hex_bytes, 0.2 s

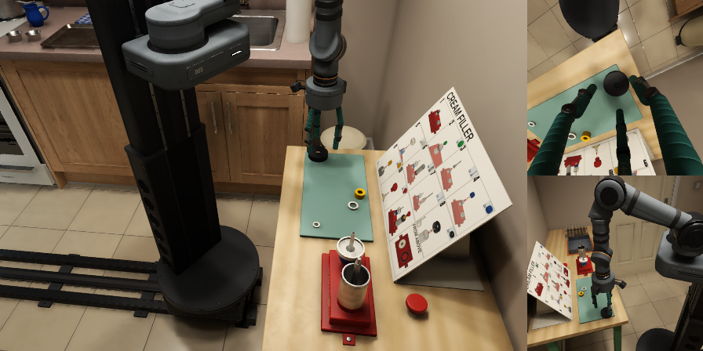R 153 688 929, 1 100 0, -15 0 99, 74. Base. Camera 1615, -2 66 75, 100 2 0

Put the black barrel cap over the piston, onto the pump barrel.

80F84A85A8088237C56B4800800800
